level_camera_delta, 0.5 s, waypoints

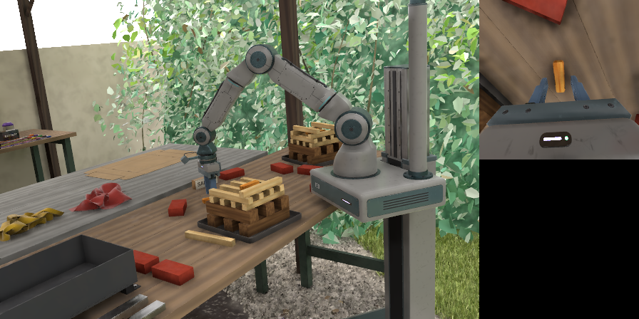R -157 548 1756, 1 100 1, -41 0 91, 46. Base. Camera 585, -2 24 97, 100 9 0

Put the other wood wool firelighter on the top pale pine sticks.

R500519500500500500500 B500500500
